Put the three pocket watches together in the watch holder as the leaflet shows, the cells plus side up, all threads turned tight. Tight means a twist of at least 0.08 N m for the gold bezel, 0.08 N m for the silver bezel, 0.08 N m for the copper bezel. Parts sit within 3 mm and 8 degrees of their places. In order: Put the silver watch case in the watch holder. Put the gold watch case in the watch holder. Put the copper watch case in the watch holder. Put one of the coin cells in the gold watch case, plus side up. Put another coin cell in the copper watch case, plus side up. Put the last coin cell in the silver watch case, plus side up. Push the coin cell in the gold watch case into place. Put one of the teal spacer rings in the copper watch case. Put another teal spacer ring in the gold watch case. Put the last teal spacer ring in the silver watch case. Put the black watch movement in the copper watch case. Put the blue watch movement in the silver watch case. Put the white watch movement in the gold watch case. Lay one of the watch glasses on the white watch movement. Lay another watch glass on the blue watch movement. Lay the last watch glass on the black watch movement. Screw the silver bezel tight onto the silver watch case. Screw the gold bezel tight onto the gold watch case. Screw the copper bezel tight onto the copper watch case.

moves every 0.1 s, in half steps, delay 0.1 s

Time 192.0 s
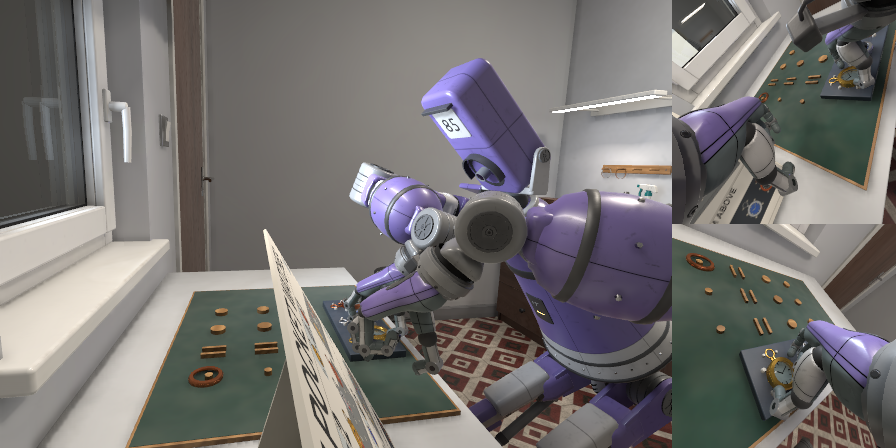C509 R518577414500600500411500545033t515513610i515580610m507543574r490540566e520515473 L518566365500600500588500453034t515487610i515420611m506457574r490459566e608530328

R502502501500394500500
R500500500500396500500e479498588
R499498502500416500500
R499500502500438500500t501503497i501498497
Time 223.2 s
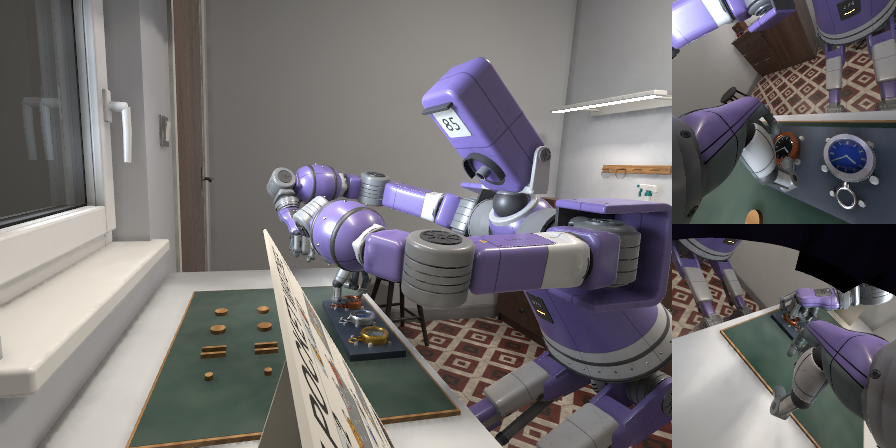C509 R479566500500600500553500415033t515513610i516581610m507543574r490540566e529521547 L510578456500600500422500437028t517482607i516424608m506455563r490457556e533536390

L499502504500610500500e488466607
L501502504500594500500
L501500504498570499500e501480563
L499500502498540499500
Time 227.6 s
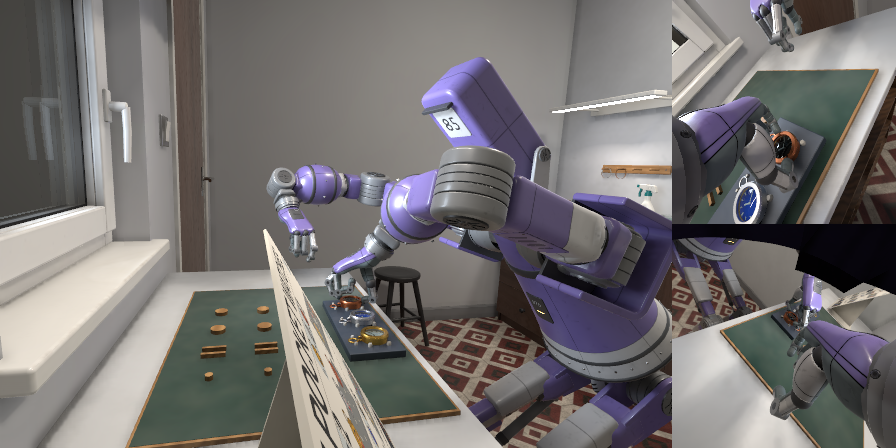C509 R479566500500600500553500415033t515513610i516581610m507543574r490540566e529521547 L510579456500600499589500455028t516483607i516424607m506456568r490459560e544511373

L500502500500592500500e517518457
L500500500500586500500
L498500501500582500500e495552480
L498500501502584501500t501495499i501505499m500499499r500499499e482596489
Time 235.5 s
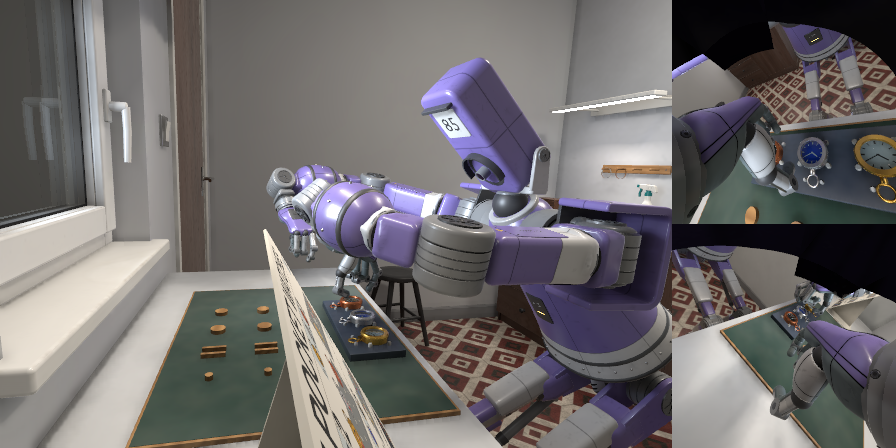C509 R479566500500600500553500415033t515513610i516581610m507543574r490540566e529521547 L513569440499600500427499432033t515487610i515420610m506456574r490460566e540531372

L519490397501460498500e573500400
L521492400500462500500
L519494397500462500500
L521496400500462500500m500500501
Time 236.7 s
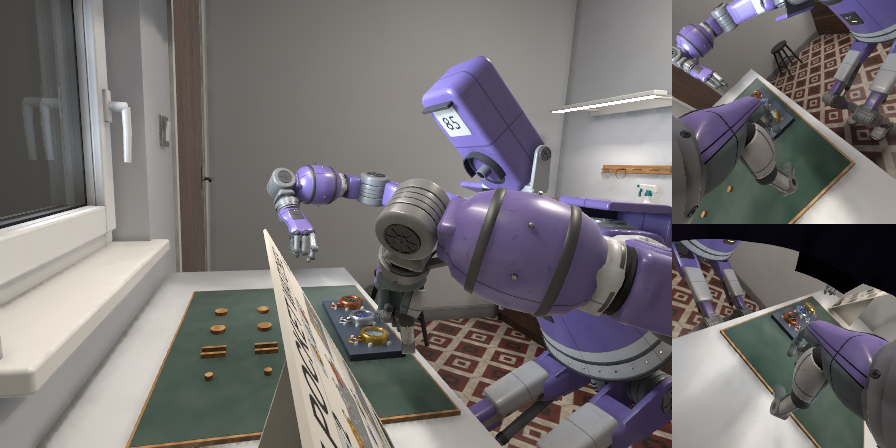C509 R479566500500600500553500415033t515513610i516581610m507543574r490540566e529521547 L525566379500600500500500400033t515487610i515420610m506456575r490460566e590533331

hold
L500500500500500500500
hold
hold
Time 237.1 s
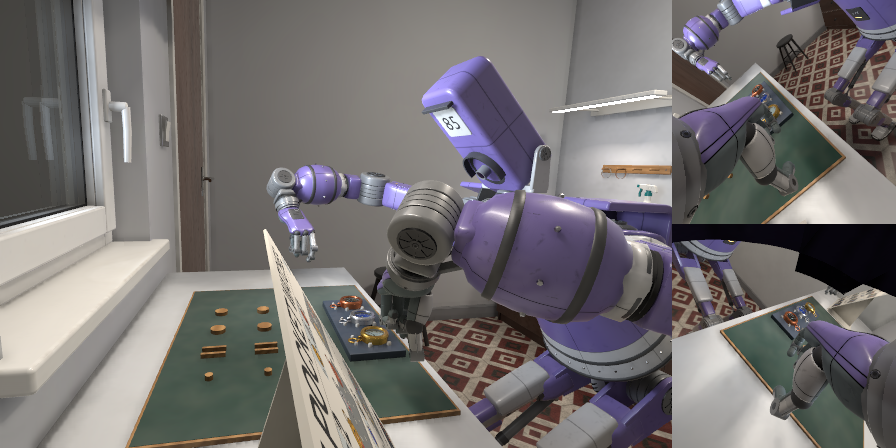C509 R479566500500600500553500415033t515513610i516581610m507543574r490540566e529521547 L526566377500600500503500400033t515487610i515420610m506456575r490460566e591533331

hold
hold
hold
hold
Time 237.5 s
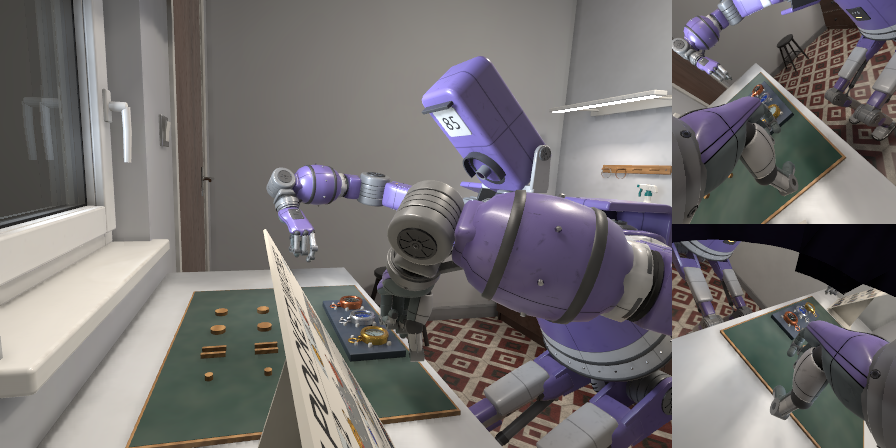C509 R479566500500600500553500415033t515513610i516581610m507543574r490540566e529521547 L526566377500600500503500400033t515487610i515420610m506456575r490460566e591533331

hold
hold
hold
hold
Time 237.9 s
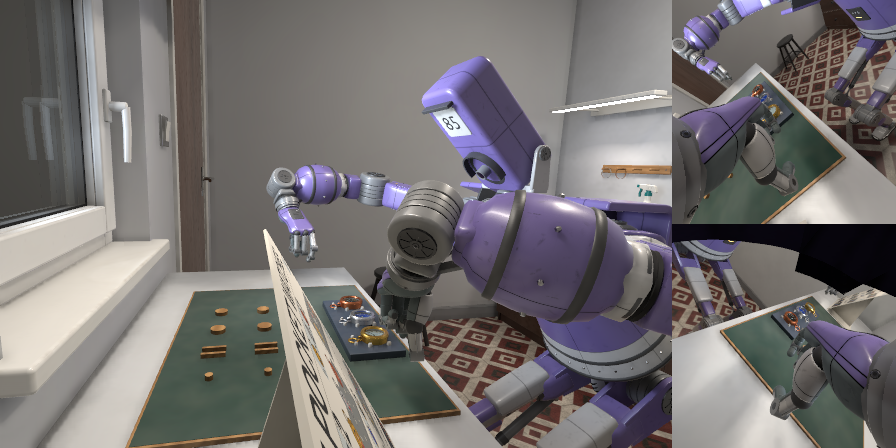C509 R479566500500600500553500415033t515513610i516581610m507543574r490540566e529521547 L526566377500600500503500400033t515487610i515420610m506456575r490460566e591533331

done
